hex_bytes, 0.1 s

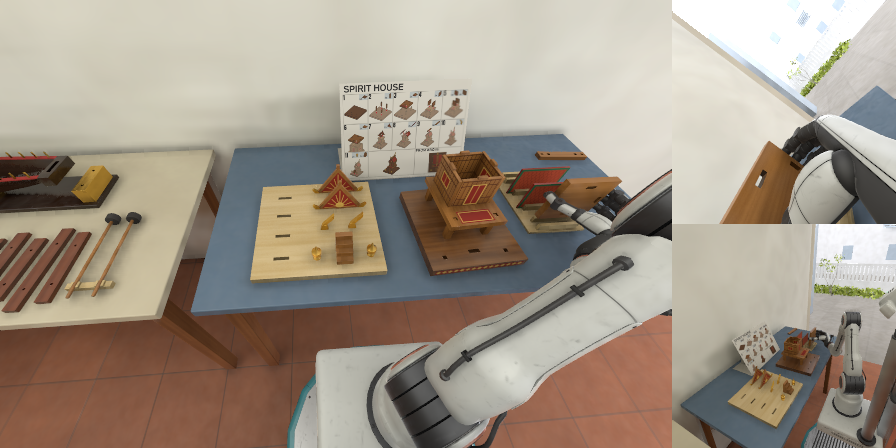R 660 505 508, -1 -1 100, 100 0 1, 131, tips 23 -31 167, 32 122 178, 5 122 179, -21 121 173, -41 157 139. Base. Head -4 51. Camera 615, 0 78 63, 100 0 0

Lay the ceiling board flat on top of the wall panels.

8B67D97E088E81E81E252800800800800800800800800800800800800800800800800800800800800
